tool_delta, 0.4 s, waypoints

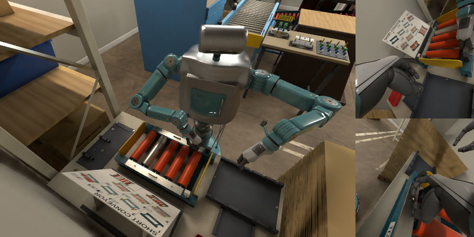R 107 868 528, 1 100 -1, 79 -1 -62, 1, tips 8 35 106, 27 57 107, 6 45 71. L 304 694 340, -1 100 0, 89 1 45, 20, tips 15 -29 125, 21 -64 125, 4 -64 125. Base. Camera 941, 1 76 65, 100 -1 0

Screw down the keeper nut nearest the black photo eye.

R500500500501501500499t506505499i496495499m500500499 L500500500500500500501t500500500i500500500m500500500 B500501500
